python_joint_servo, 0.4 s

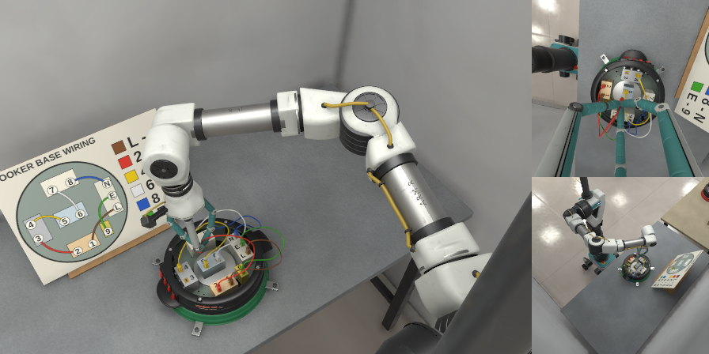R joints 107 15 -105 78 -73 89 -101, 528 22 193, -7 -10 -99, 95 -31 -3, 2, tips 0 -7 199, 6 3 198, -7 5 199. Torso joints 367. Base. Camera -43 218 1127, 54 -34 -77, -52 -85 1
arm.servo_j([1.860, 0.258, -1.839, 1.366, -1.280, 1.554, -1.770])
arm.gripper.move(0.002)
arm.move_thumb(0.000, -0.007, 0.199)
arm.move_index(0.006, 0.003, 0.198)
arm.move_middle(-0.007, 0.005, 0.199)
torso.move(0.367)
base.move(0.000, 0.000, 0.000)

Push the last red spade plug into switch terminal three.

arm.servo_j([1.839, 0.066, -1.850, 1.234, -1.339, 1.640, -2.292])
arm.gripper.move(0.000)
arm.move_thumb(0.000, -0.002, 0.197)
arm.move_index(0.001, 0.001, 0.197)
arm.move_middle(-0.001, 0.001, 0.197)
